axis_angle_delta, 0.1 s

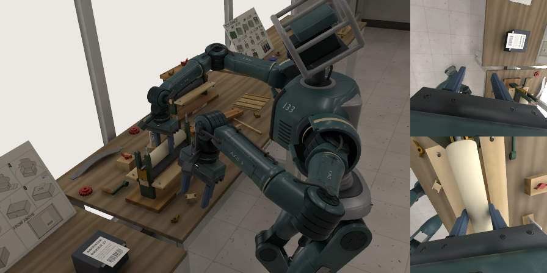R 525 -158 155, 0 -1 -100, 87 -50 0, 45. L 395 318 307, 24 0 -97, 75 -64 19, 58. Base. Camera 330 1166 986, 3 -86 -51, -100 0 -5

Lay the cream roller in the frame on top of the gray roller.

right position: -0.1 -0.1 -0.2; rotation: -0.64 -0.45 -0.63 0.1; gripper: 3.5
left position: -0.1 0.0 0.0
base: 0.0 0.0 0.0
